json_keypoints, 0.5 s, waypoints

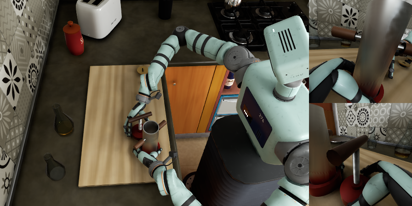R 486 -139 942, -15 68 -72, 98 21 0, 81, tips 13 -10 103, 18 88 105, 3 90 105. L 467 -50 947, -35 -77 -54, -91 42 -1, 71, tips 13 6 105, 18 -78 105, 3 -79 106. Base. Camera 595 449 1868, -17 -60 -78, -97 22 4
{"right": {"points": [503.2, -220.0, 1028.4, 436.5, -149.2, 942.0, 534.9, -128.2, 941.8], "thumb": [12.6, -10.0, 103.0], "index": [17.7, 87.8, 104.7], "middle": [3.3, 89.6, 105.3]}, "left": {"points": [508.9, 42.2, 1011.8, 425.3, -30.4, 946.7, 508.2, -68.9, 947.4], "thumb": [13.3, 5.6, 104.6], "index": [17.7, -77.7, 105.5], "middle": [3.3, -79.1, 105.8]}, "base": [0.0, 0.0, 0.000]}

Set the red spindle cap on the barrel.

{"right": {"points": [503.6, -220.3, 1028.2, 444.5, -147.8, 941.8, 528.0, -130.0, 941.7], "thumb": [12.7, 2.5, 104.6], "index": [17.7, 83.0, 106.3], "middle": [3.4, 74.5, 105.3]}, "left": {"points": [509.7, 41.6, 1009.5, 432.5, -33.9, 944.7, 501.7, -66.1, 944.7], "thumb": [13.9, -35.4, 103.7], "index": [16.3, -48.4, 102.4], "middle": [2.5, -63.2, 104.0]}, "base": [0.0, -0.1, 0.000]}
